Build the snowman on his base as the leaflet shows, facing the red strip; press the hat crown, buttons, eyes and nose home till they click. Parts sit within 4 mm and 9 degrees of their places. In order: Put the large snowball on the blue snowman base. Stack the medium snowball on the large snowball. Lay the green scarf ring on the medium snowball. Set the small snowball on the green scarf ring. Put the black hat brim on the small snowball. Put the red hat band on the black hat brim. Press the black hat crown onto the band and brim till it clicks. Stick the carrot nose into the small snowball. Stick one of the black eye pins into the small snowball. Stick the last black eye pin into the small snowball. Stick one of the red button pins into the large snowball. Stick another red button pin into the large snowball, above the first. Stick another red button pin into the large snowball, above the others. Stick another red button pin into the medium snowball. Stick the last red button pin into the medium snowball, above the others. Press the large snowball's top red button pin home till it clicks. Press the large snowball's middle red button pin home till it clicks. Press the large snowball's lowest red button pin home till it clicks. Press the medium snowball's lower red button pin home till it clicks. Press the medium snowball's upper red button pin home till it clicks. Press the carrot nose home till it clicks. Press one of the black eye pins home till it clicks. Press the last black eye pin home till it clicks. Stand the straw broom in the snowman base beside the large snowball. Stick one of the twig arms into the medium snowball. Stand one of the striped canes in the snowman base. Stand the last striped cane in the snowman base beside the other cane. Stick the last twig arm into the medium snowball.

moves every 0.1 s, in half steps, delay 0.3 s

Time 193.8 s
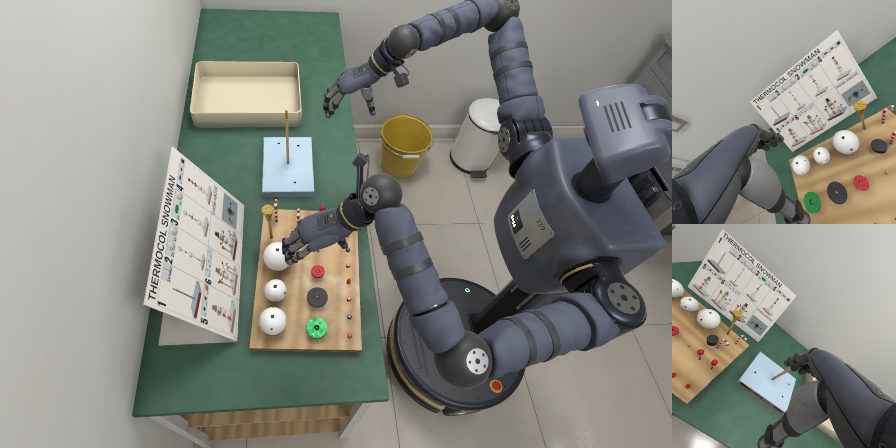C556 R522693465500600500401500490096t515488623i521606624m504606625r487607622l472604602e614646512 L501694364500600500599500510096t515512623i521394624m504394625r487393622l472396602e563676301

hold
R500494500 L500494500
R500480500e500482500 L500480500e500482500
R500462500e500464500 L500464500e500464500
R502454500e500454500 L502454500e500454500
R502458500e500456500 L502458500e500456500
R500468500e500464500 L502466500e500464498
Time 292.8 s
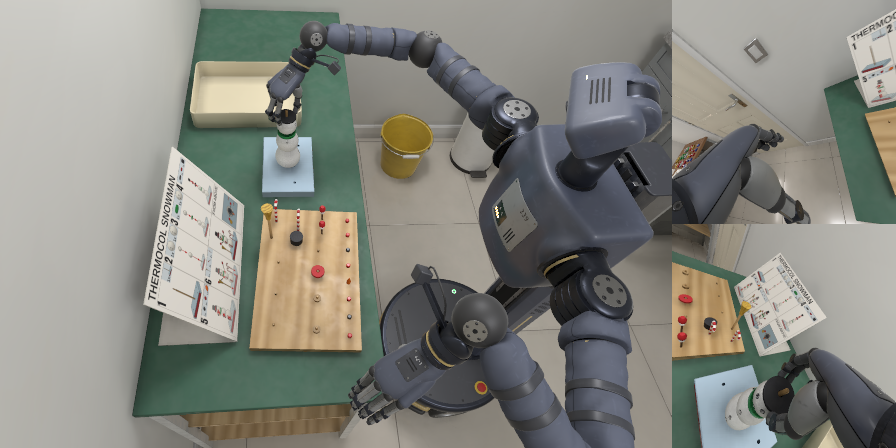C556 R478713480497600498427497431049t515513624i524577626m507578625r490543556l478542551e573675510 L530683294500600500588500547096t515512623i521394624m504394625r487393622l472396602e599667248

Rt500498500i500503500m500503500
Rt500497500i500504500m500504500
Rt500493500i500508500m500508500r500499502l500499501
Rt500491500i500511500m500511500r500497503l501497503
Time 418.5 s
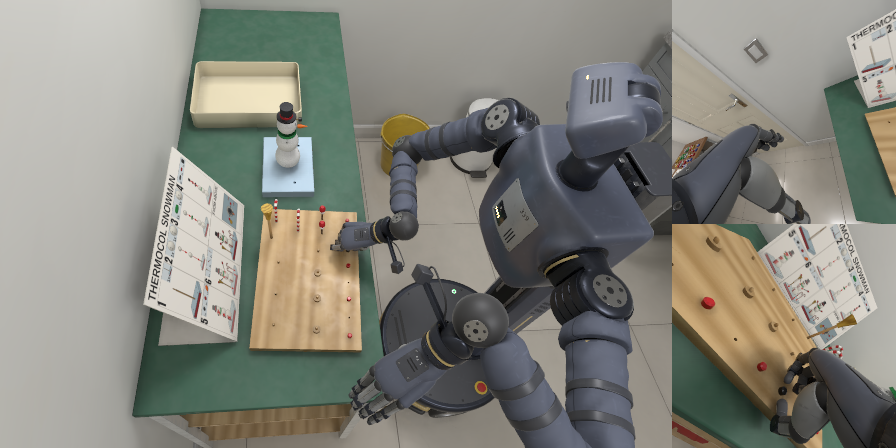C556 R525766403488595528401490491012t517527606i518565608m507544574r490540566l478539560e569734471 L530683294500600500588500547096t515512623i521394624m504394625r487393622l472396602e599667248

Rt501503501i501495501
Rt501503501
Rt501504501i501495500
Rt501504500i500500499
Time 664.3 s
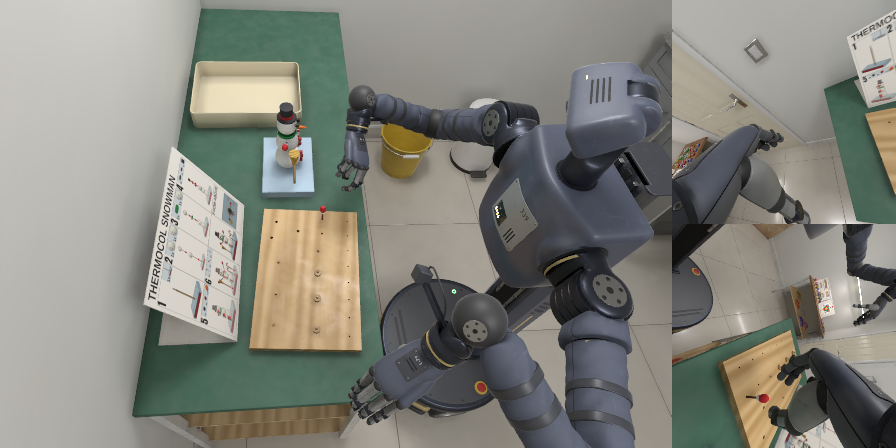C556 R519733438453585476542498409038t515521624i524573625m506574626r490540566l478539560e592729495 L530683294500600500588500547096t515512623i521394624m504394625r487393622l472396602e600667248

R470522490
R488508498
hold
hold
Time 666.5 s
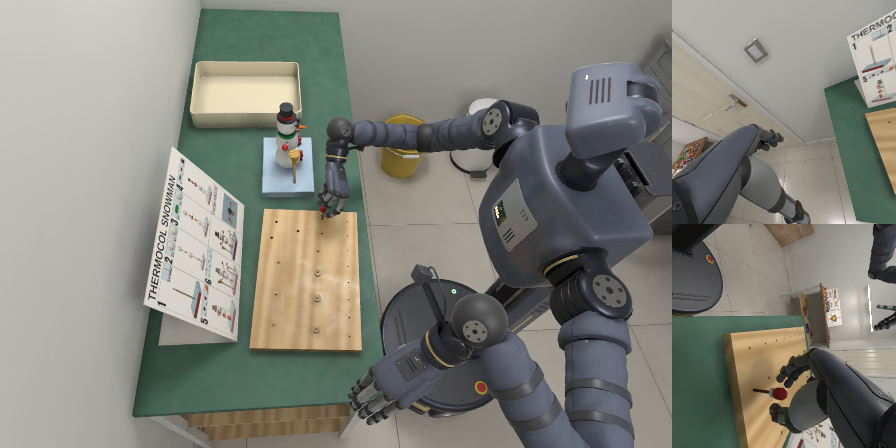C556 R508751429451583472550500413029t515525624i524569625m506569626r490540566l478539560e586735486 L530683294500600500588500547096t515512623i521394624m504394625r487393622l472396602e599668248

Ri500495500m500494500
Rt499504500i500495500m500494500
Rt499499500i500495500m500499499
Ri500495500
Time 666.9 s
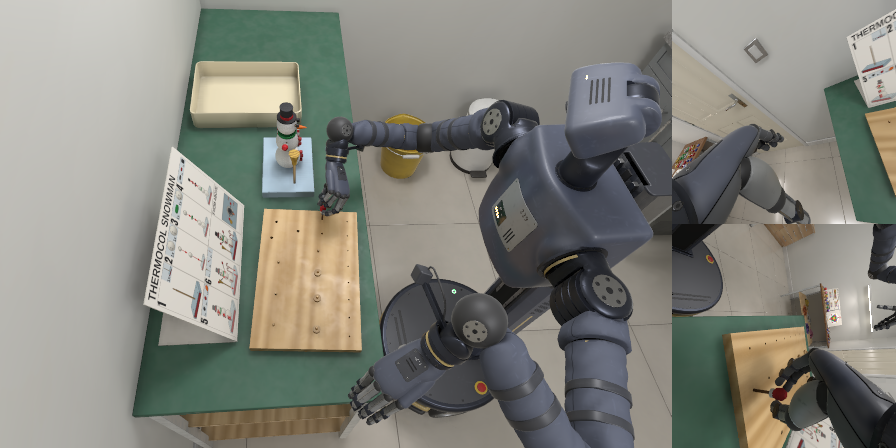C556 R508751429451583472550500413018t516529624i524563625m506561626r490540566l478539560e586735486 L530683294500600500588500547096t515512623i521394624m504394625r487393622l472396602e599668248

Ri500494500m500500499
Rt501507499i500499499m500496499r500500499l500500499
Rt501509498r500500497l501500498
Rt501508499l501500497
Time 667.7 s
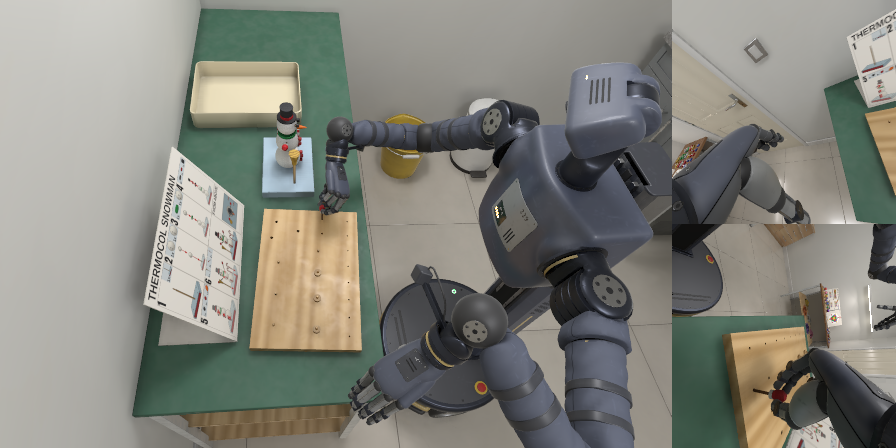C556 R508751429451583472550500413012t515530624i524557625m507558626r490540565l479539558e586735486 L530683294500600500588500547096t515512623i521394624m504394625r487393622l472396602e599668248

R500500500t500507498r500501498l500501498
R500492500
R500484500
R500480500r500501499
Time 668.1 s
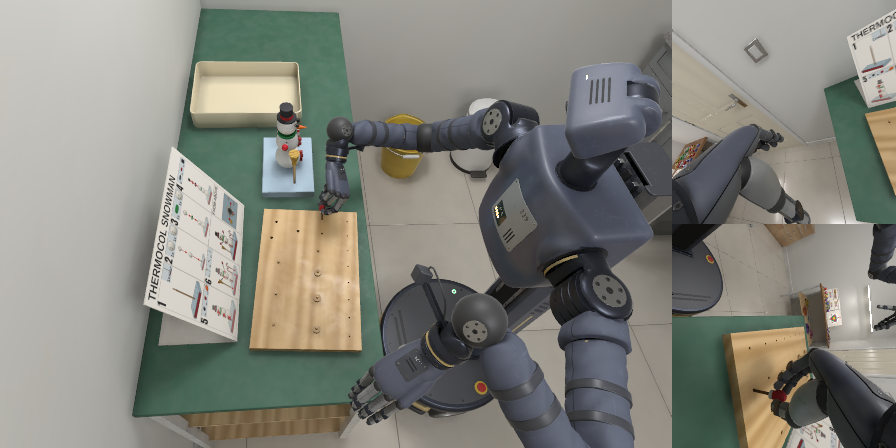C556 R508751429451583472550500413012t515530625i524556625m506558626r490541561l479540555e586735486 L530684294500600500588500547096t515512623i521394624m504394625r487393622l472396602e599668248

R500478500m500495498
R500478500l500500499
R503480501t500507498r500500499
R515474505
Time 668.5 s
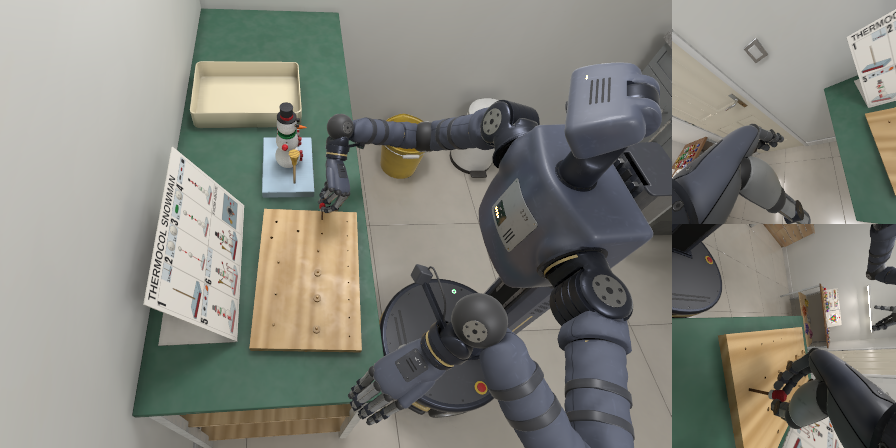C556 R508748429451583472550500413012t515530625i524556625m506558626r490542559l478541554e585734486 L530684294500600500588500547096t515512623i521394624m504394625r487393622l472396602e599668248

R528464510499504496500
R536452525494514491500m500494497
R535442540490524487500t500508498e529490525
R526444550487530484500r499501499
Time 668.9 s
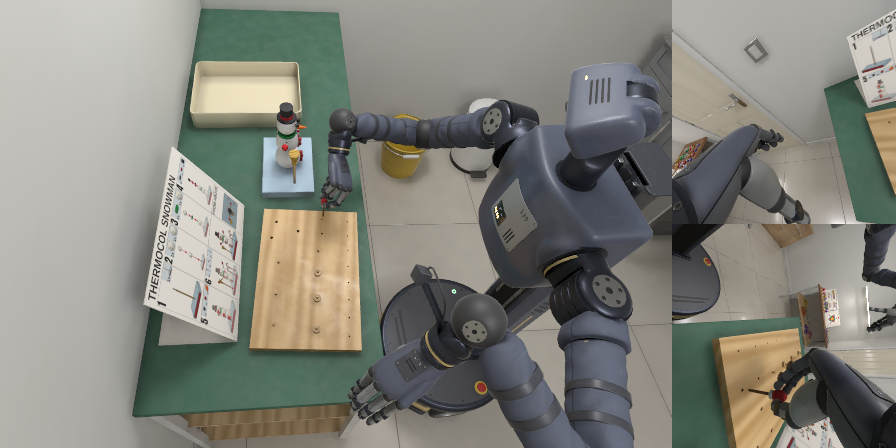C556 R510742430451583472550500413012t515531624i524556625m506558626r490542559l478541553e584732488 L530684294500600500588500547096t515512623i521394624m504394625r487393622l472396602e599668248

R514452552486532482500l500501499
R504460554486532482500
R500464554488530481500
R497470553488530481500
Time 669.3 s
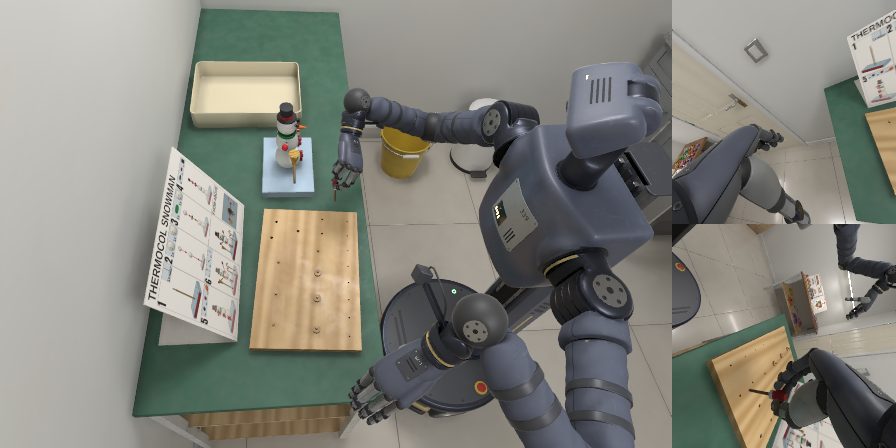C556 R516731439455585475532489406011t515530624i523556625m506557625r490542558l478541553e590730493 L530683294500600500588500547096t515512623i521394624m504394625r487393622l472396602e600668248

R493472552487532484500
R491474553487532484500e510494509
R490476551488532481500e507494508
R488480550488532481500
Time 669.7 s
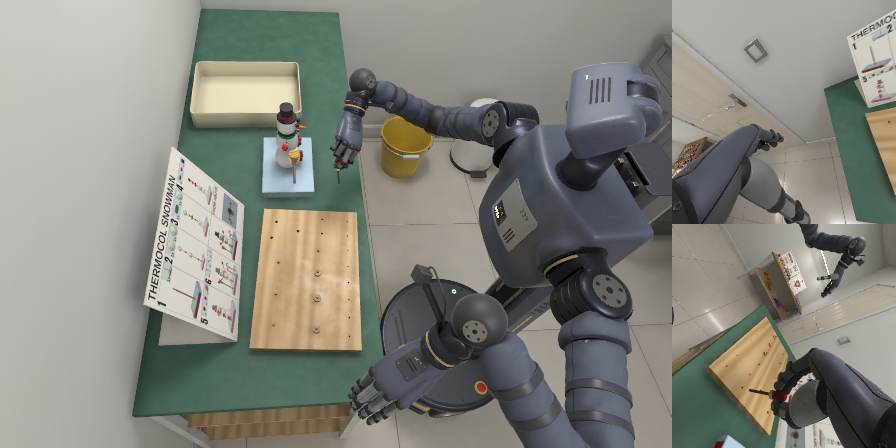C556 R516724450461589476508477403011t515530624i523556625m506557625r490542558l478542552e594727497 L530684294500600500588500547096t515512623i521394624m504394625r487393622l472396602e600668248

R486482551489532483500
R483482550487532484500
R483484550487532484500
R483484550488532481500
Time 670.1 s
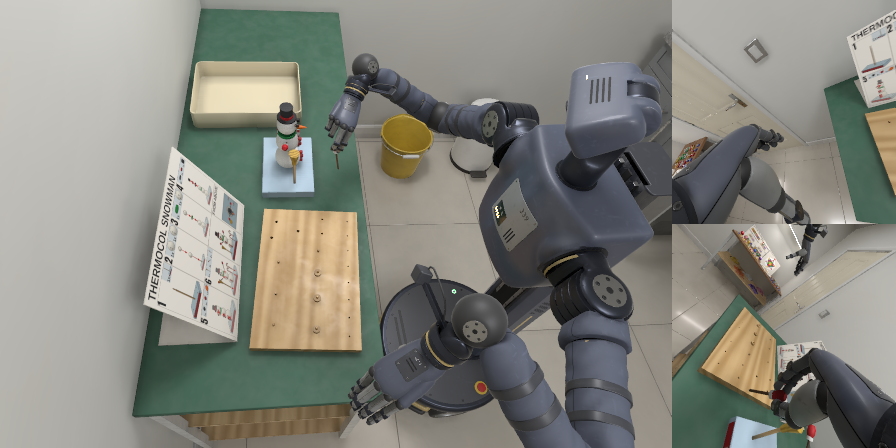C556 R514719461467591476482469407011t515530624i523556625m506557625r490542558l478542552e596726499 L530683294500600500588500547096t515512623i521394624m504394625r487393622l472396602e600667248

R481486550488532481500
R479486549487532484500
R477488550487532484500e494488507
R475488551489532483500e490486508
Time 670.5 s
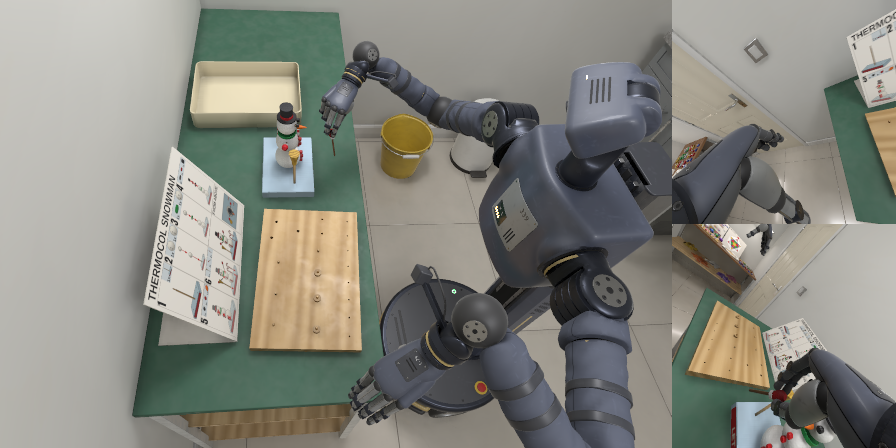C556 R511716472474593474456464418011t515530624i523556625m506557625r490542558l478542552e597723502 L530683294500600500588500547096t515512623i521394624m504394625r487393622l472396602e600668248

R473490552489532483500
R470492553489532483500
R468494554487532484500
R464496555487532484500t499508498i500499500m500494497
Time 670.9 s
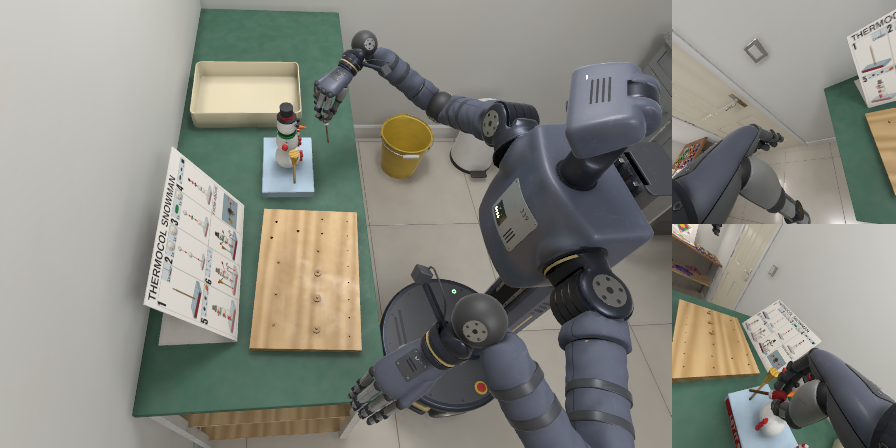C556 R506713482479593471434464434011t515530624i523556625m506557625r490542558l478542552e595720504 L530684294500600500588500547096t515512623i521394624m504394625r487393622l472396602e600668248

R458498556489532483500
R449502557489532483500
R441510556489530483500 L500500500
R428524546491522488500e438478486
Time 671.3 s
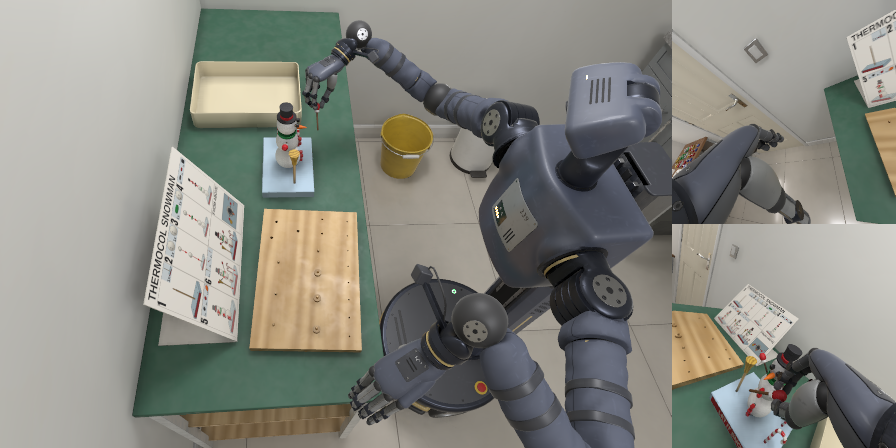C556 R499712494484593466416469455012t515530624i524556625m506557625r490542558l478542552e593714507 L530683294500600500588500547096t515512623i521394624m504394625r487393622l472396602e600668248

R419534530496512495500e427486473
R433534510499506498500
R455526496
R477516492
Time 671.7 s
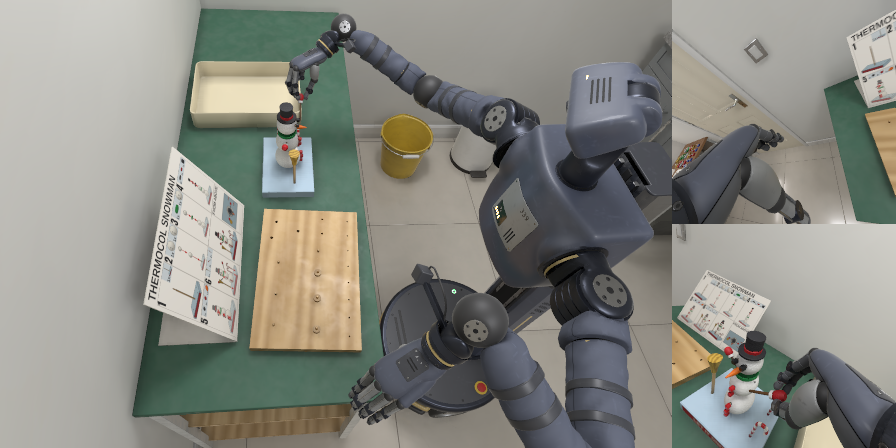C556 R485715505487591461407476474012t515530624i524556625m507558625r490542558l478542552e583708507 L530683294500600500588500547096t515512623i521394624m504394625r487393622l472396602e599667248

hold
hold
hold
hold
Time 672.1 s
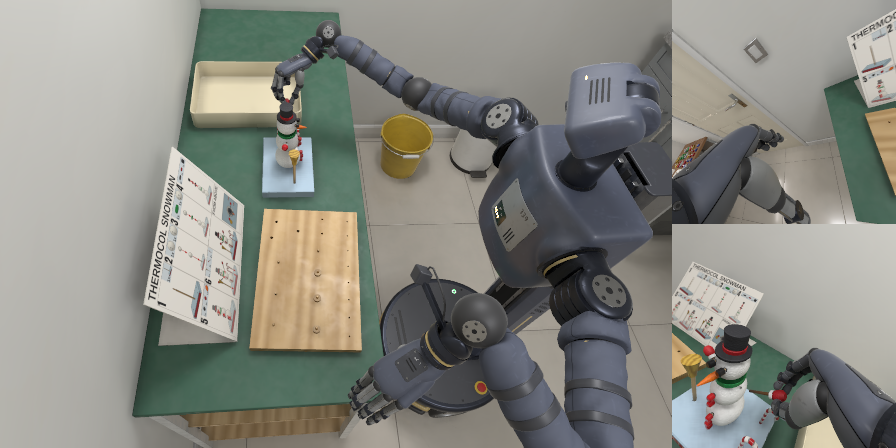C556 R477720505487591461406476475012t515530624i524556625m507558625r490542558l478542552e574707502 L530683294500600500588500547096t515512623i521394624m504394625r487393622l472396602e599668248

R505498496498500501500
R509498494494500500500
R510500494494500500500
R509500494494500500500
R505500496
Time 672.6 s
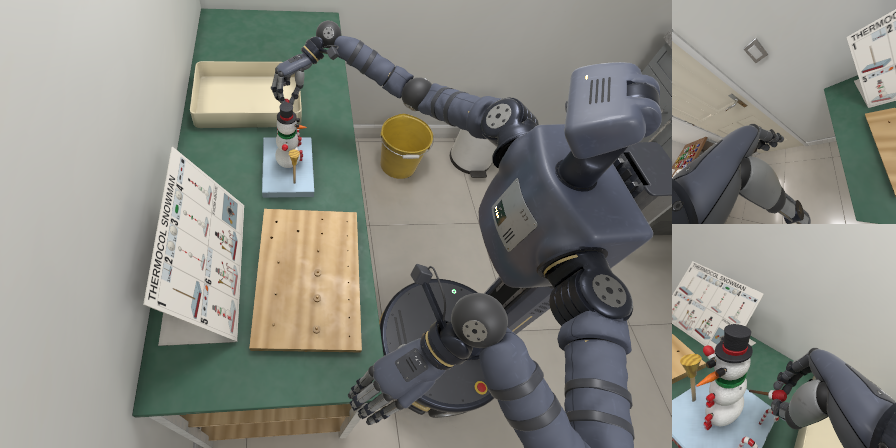C556 R477720504487591461406476475012t515530624i524556625m507558625r490542558l478542552e574707502 L530683294500600500588500547096t515512623i521394624m504394625r487393622l472396602e599668248

hold
hold
hold
hold
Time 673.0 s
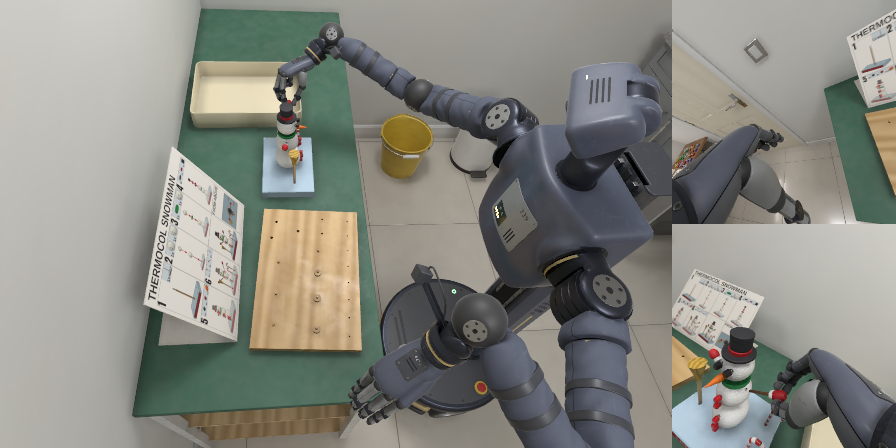C556 R479720503487590458406475477012t515530624i524556625m507558625r490542558l478542552e576708503 L530683294500600500588500547096t515512623i521394624m504394625r487393622l472396602e599668248

R500500496
R501500491497498499500
R501502491
R500504494500500500500
R498506494
R499506492
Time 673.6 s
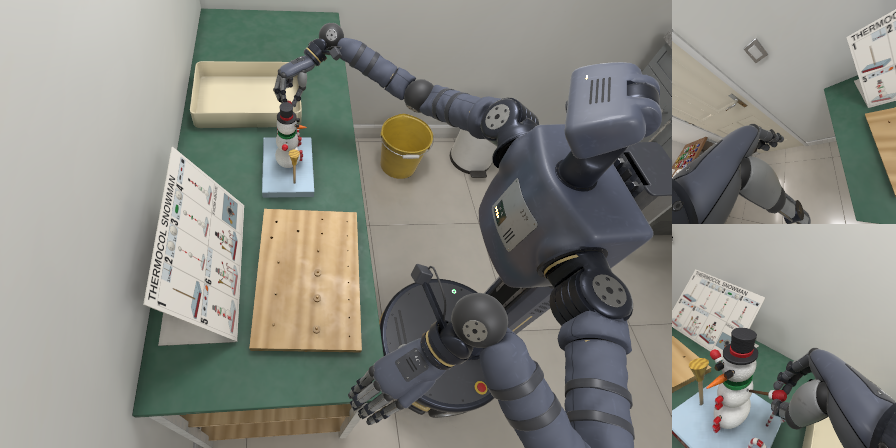C556 R479720502487589457406475476012t515530624i524556625m507558625r490542558l478542552e576709503 L530683294500600500588500547096t515512623i521394624m504394625r487393622l472396602e599668248

hold
hold
hold
hold
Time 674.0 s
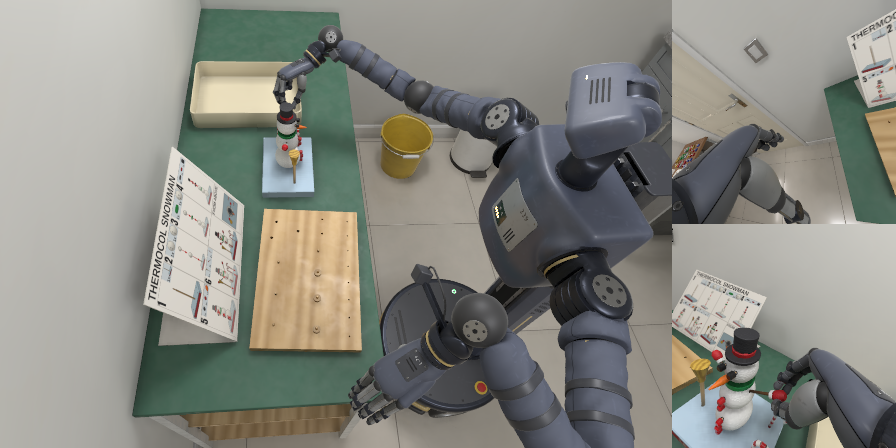C556 R479721501487589457406475476012t515530624i524556625m507558625r490542558l478542552e576710502 L530683294500600500588500547096t515512623i521394624m504394625r487393622l472396602e599668248

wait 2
R500504496
R500508489
R499508487
R500506489
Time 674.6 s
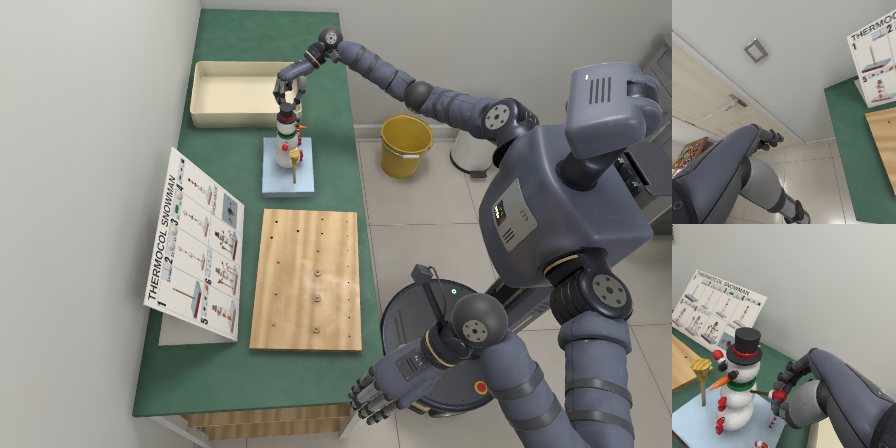C556 R479721500487589457406475476012t515530624i524556625m507558625r490542558l478542552e577710502 L530683294500600500588500547096t515512623i521394624m504394625r487393622l472396602e599668248

R500506489
R501506491
hold
hold
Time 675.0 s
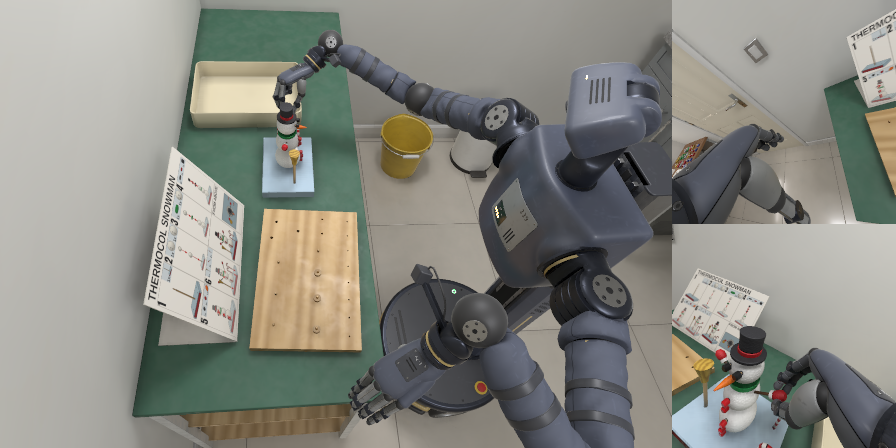C556 R479723498487589457406475476012t515530624i524556625m507558625r490542558l478542552e577711502 L530683294500600500588500547096t515512623i521394624m504394625r487393622l472396602e599668248

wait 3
R500500500500498500500
R498500501500496500500
R497500499500496500500
R497500499
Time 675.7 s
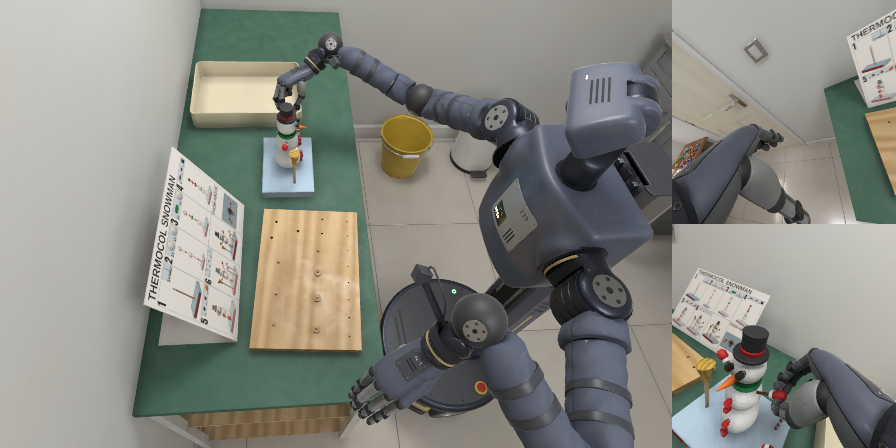C556 R479724497487589457406475476012t515530624i524556625m507558625r490542558l478542552e578712502 L530683294500600500588500547096t515512623i521394624m504394625r487393622l472396602e599668248

R497500499500496500500
hold
R498500501500496500500
R498500501
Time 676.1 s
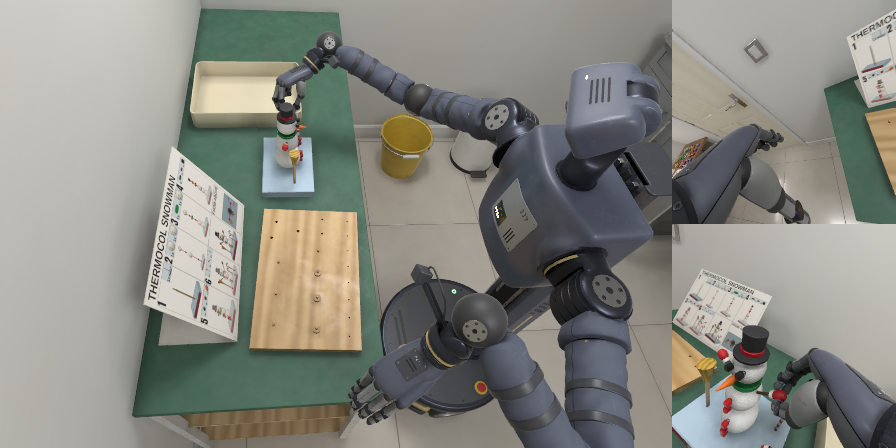C556 R478724497488589457407475474012t515530624i524556625m507558625r490542558l478542552e576711501 L530683294500600500588500547096t515512623i521394624m504394625r487393622l472396602e599668248

R497498499500496500500
R497498499500496500500
R498500501500496500500
R498500501
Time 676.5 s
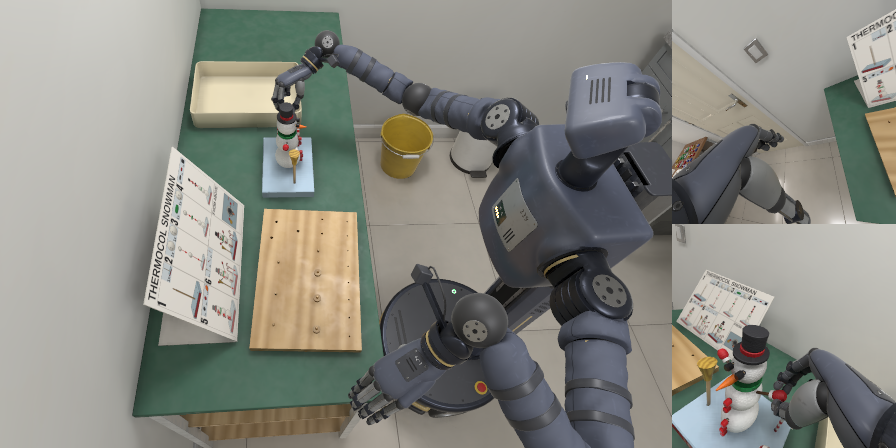C556 R478724497489589456407475471012t515530624i524556625m507558625r490542558l478542552e575710501 L530683294500600500588500547096t515512623i521394624m504394625r487393622l472396602e599668248

R497500499500496500500
hold
R497500499500496500500
hold
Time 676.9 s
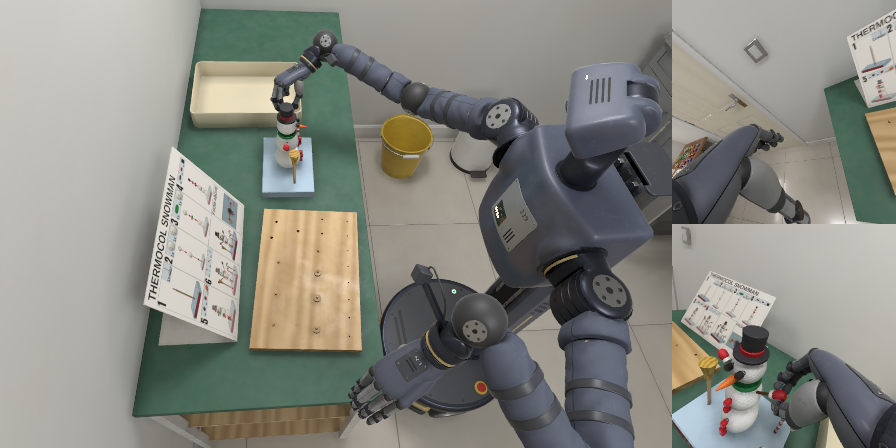C556 R477724497490589456408475469012t515530624i524556625m507558625r490542558l478542552e573709500 L530683294500600500588500547096t515512623i521394624m504394625r487393622l472396602e599668248

hold
hold
hold
hold
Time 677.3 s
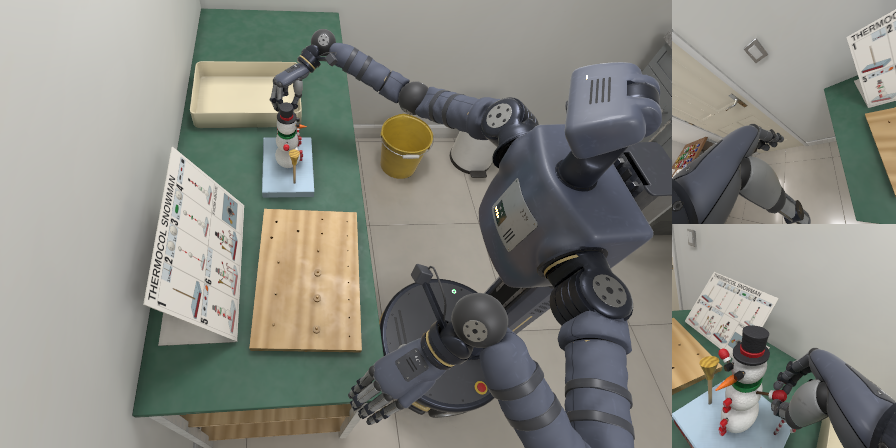C556 R477724497492589456409475467012t515530624i524556625m507558625r490542558l478542552e572709500 L530683294500600500588500547096t515512623i521394624m504394625r487393622l472396602e599668248

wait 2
R503500501500502500500
hold
R502498499500502500500
R500498500
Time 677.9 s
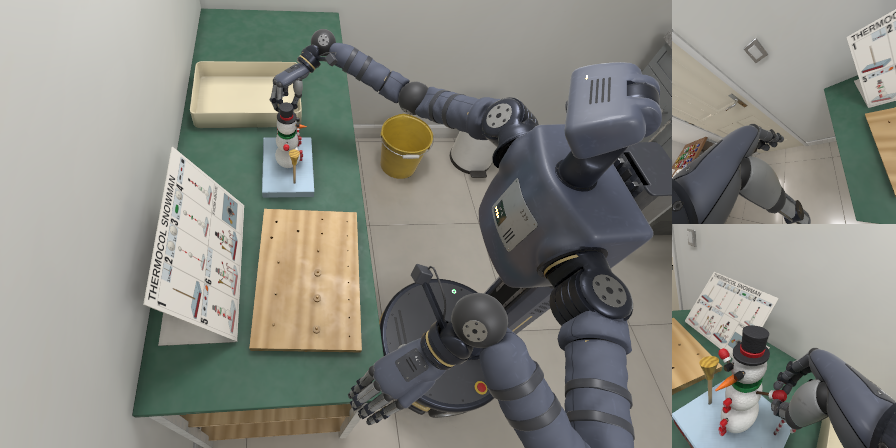C556 R477724497492589456409475467012t515530624i524556625m507558625r490542558l478542552e572709500 L530683294500600500588500547096t515512623i521394624m504394625r487393622l472396602e599668248

hold
hold
hold
Rt500504499m500497499
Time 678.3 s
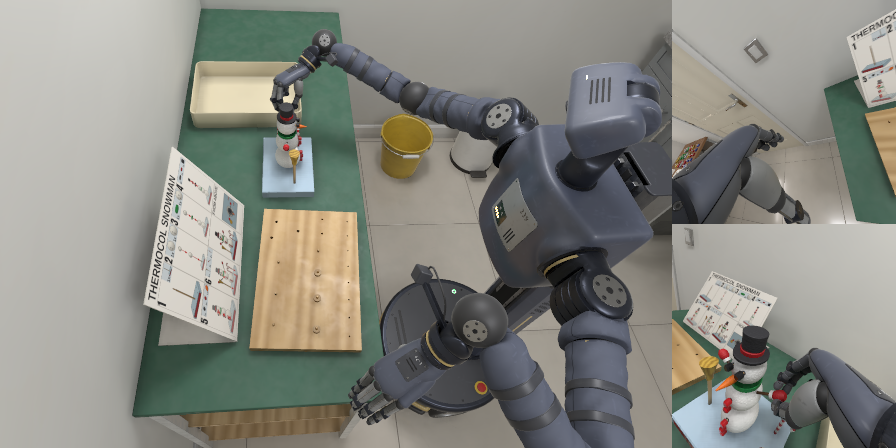C556 R477724497491589456409475468012t515530624i524556625m507558625r490542558l478542552e573709500 L530683294500600500588500547096t515512623i521394624m504394625r487393622l472396602e599668248

Rt499500500i500499500m500499500
Rt500498500i500502500m500501500
Rt500497500i500503500m500503500
Rt500497500i500505500m500504500
Rt500493500i500511500m500510500r500500502l500500502
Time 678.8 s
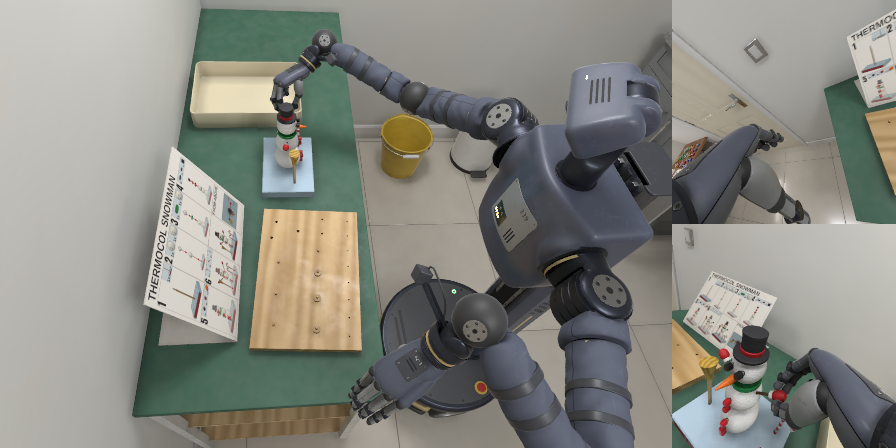C556 R477724497491589456409475468013t515529625i524556625m507558626r490542558l478542552e572709500 L530683294500600500588500547096t515512623i521394624m504394625r487393622l472396602e599668248

Rt500491500i500514500m500513500l501499504
Rt500495500r501497504l500499503
Rr500498504l501498503
Rr500500503l501498503
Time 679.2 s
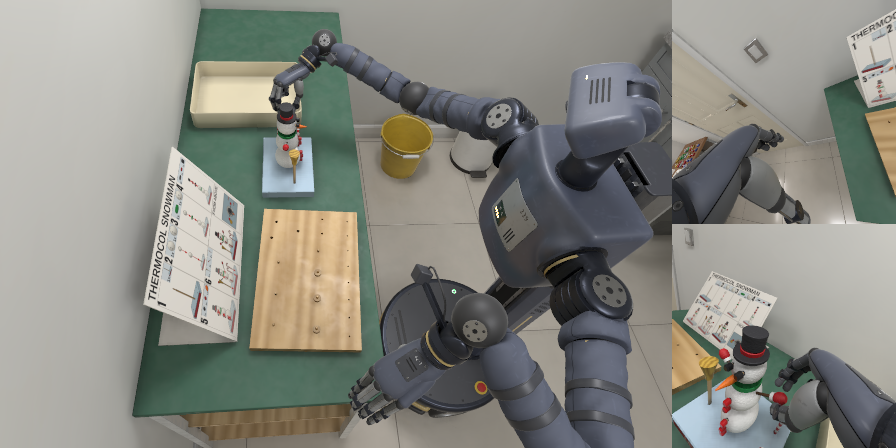C556 R477724497491589456409475468027t515524625i524565625m507566626r490542559l478541553e572709500 L530683294500600500588500547096t515512623i521394624m504394625r487393622l472396602e599668248

Rr500501503l501499503
Rr500500502
Rr500500502l500500502
Rl500500501
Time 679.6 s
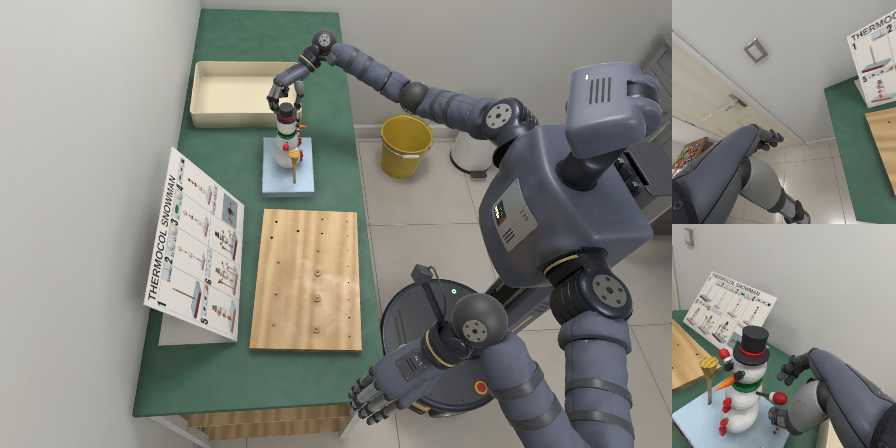C556 R477724497491589456409475468038t515520625i524573625m507574626r490541563l479539558e572709500 L530683294500600500588500547096t515512623i521394624m504394625r487393622l472396602e599668248

Rr500500501
Rr500499501
hold
R501492504
R504478509
R505464517
R505454524
R504454522
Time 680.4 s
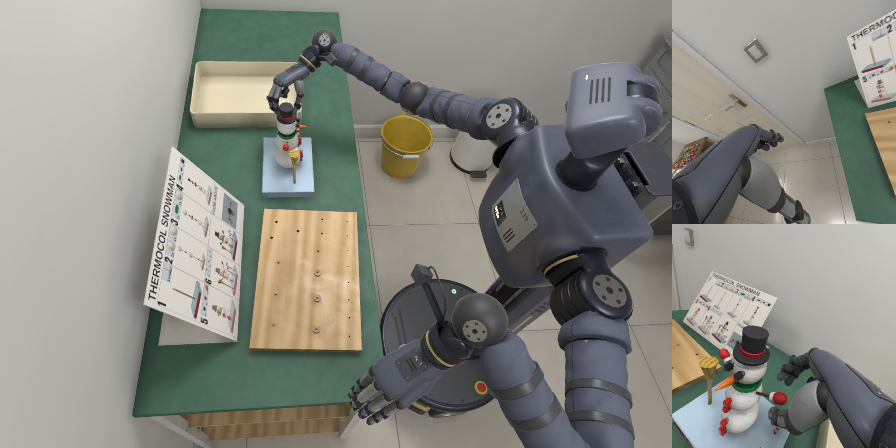C556 R477723497491589456409475468038t515520625i524573625m507574626r490540566l478539560e572709500 L530683294500600500588500547096t515512623i521394624m504394625r487393622l472396602e599668248

R503462518
R503476512
hold
hold
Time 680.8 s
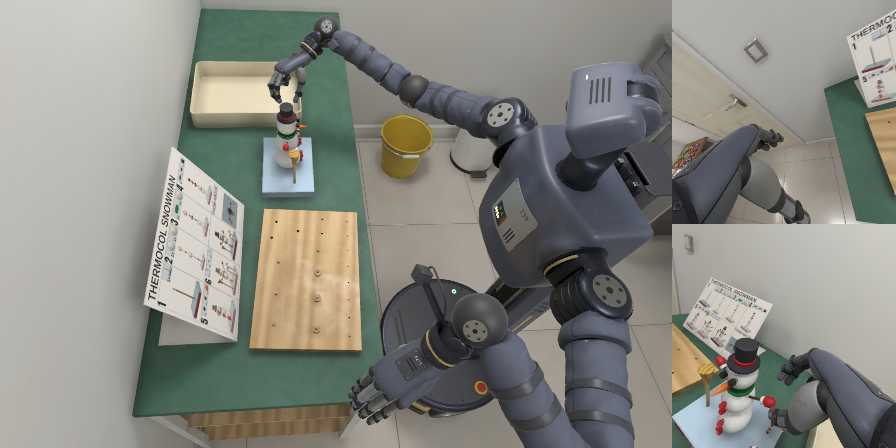C556 R478714501491589456409475468038t515520625i524573625m507574626r490540566l479539560e571703502 L530683294500600500588500547096t515512623i521394624m504394625r487393622l472396602e599668248

hold
R498512494
R495526487
R493534481e502524488
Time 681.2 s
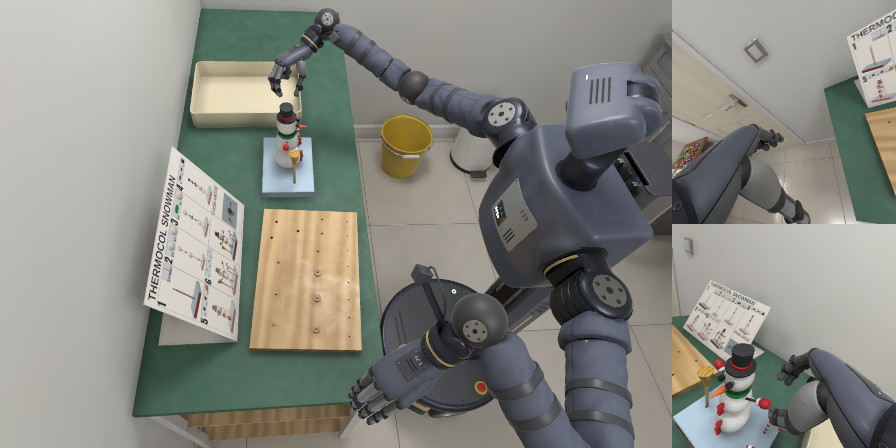C556 R478711503491589456409475468038t515520625i524573625m507574626r490540566l479539560e570701503 L530683294500600500588500547096t515512623i521394624m504394625r487393622l472396602e599668248

R493534481e502524488
R494532481e504522490
R495530483
R497524488
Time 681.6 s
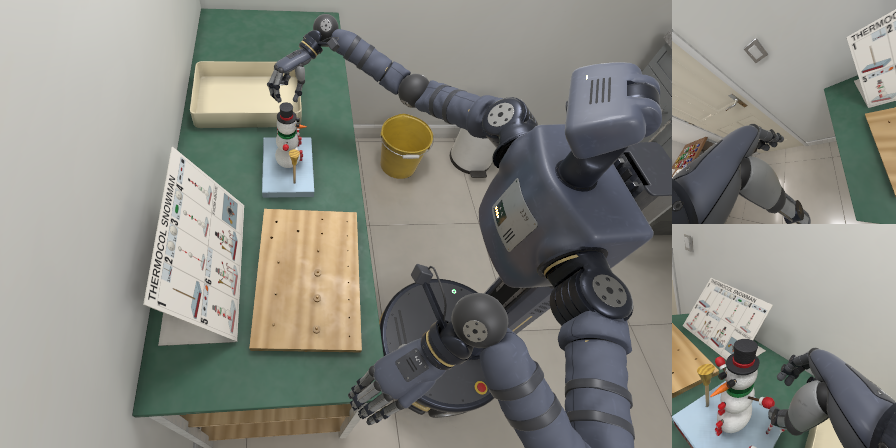C556 R478716501491589456409475468038t515520625i524573625m507574626r490540566l479539560e571704501 L530683294500600500588500547096t515512623i521394624m504394625r487393622l472396602e599668248

R497518493
R496508495
R495502498
R496500500
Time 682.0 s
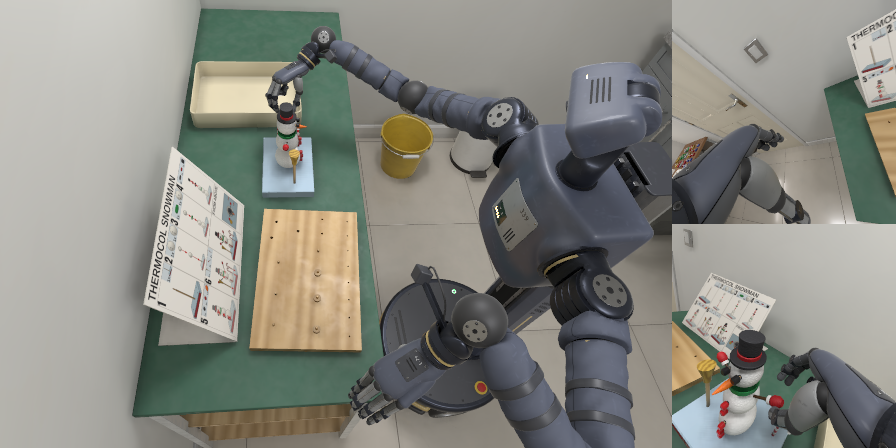C556 R476722497491589456409475468038t515520625i524573625m507574626r490540566l479539560e571708500 L530683294500600500588500547096t515512623i521394624m504394625r487393622l472396602e600667248

R496500500
R496500500
R496500500
hold
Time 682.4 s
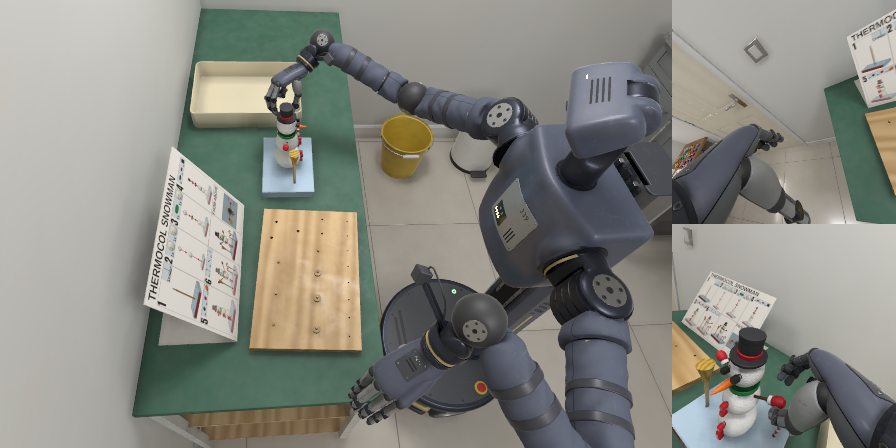C556 R476723497491589456409475468038t515520625i524573625m507574626r490540566l479539560e571708499 L530683294500600500588500547096t515512623i521394624m504394625r487393622l472396602e600667248

hold
hold
hold
hold
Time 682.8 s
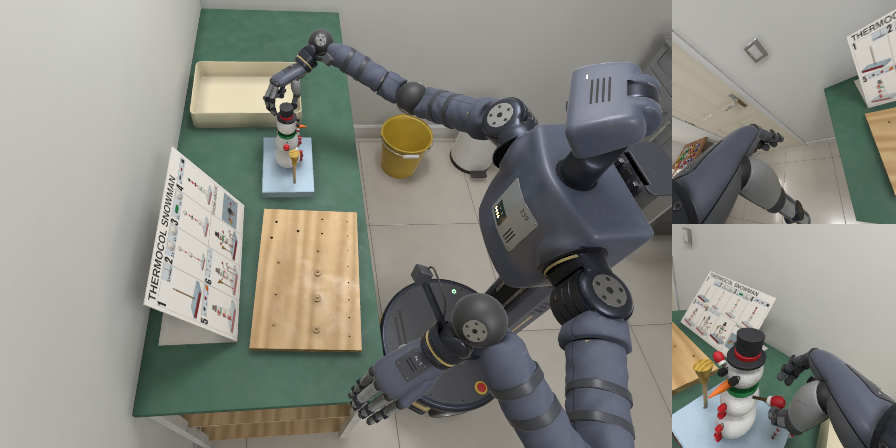C556 R475723497491589456409475468038t515520625i524573625m507574626r490540566l479539560e570708499 L530683294500600500588500547096t515512623i521394624m504394625r487393622l472396602e600667248

R504498500
R510494503
R510484509
R506472515
R504464516
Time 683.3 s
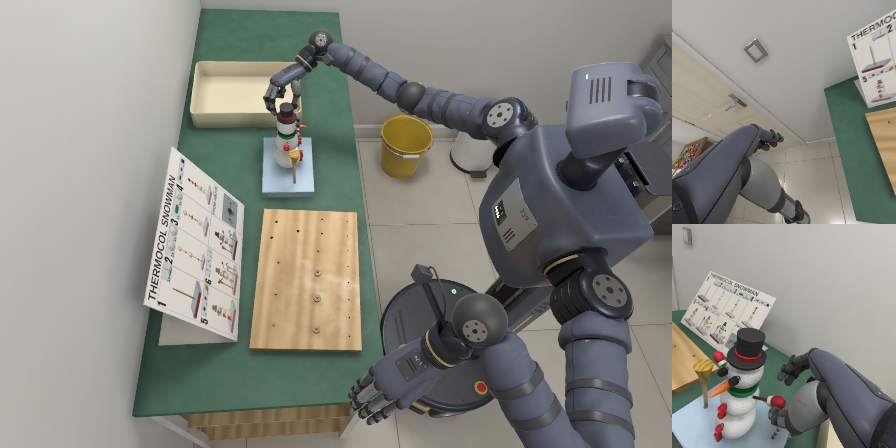C556 R475723497491589456409475468038t515520625i524573625m507574626r490540566l479539560e570708499 L530683294500600500588500547096t515512623i521394624m504394625r487393622l472396602e600667248

R505462517t500496500i500504500m500503500
R506458519t500488500i500512500m500512500
R510456520t500480500i500520500m500520500
R515448522t500475500i500524500m500524500
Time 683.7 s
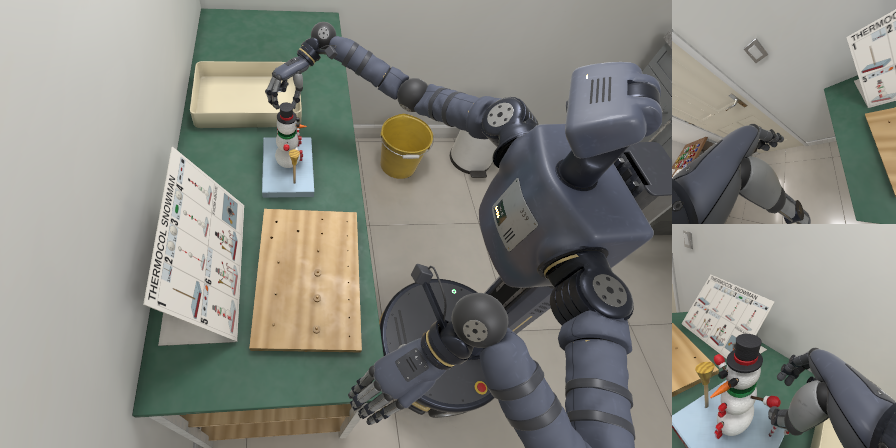C556 R476718499491589456409475468038t515520625i524573625m507574626r490540566l479539560e570706500 L530683294500600500588500547096t515512623i521394624m504394625r487393622l472396602e600667248

R520442522t500478498i500520499m500521499
R520438522
R520440522i500504499
R518450519
